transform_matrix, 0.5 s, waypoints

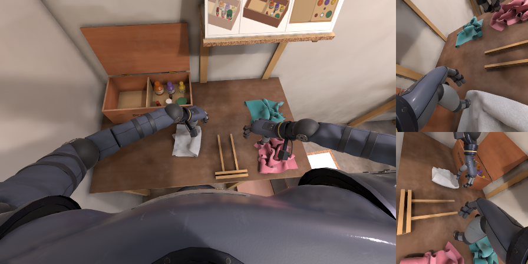R 343 -267 133, 1 1 -100, 65 76 1, 40, tips 15 19 124, 23 74 125, 7 74 125, -10 40 66, -21 39 59. L 468 -45 68, 1 -1 -100, -52 86 -1, 40, tips 15 -19 125, 24 -74 125, 7 -75 125, -10 -40 66, -22 -39 59. Base. Head -6 66. Camera 110 -6 781, 41 -4 -91, -10 -100 0
right matrix: -0.760 0.650 0.009 0.343 0.650 0.760 0.010 -0.267 -0.001 0.013 -1.000 0.133; gripper: 0.040; thumb: 0.015 0.019 0.124; index: 0.023 0.074 0.125; middle: 0.007 0.074 0.125; ring: -0.010 0.040 0.066; little: -0.021 0.039 0.059
left matrix: -0.857 -0.515 0.008 0.468 -0.516 0.857 -0.009 -0.045 -0.003 -0.012 -1.000 0.068; gripper: 0.040; thumb: 0.015 -0.019 0.125; index: 0.024 -0.074 0.125; middle: 0.007 -0.075 0.125; ring: -0.010 -0.040 0.066; little: -0.022 -0.039 0.059
base: 0.000 0.000 0.000
head: -0.100 1.149

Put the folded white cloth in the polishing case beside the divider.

right matrix: -0.761 0.648 0.009 0.343 0.648 0.761 0.009 -0.267 -0.001 0.013 -1.000 0.133; index: 0.024 0.074 0.125
left matrix: -0.958 -0.288 0.002 0.465 -0.288 0.958 -0.013 -0.042 0.001 -0.013 -1.000 0.074; gripper: 0.041; thumb: 0.015 -0.019 0.124; index: 0.024 -0.073 0.126; little: -0.021 -0.039 0.060
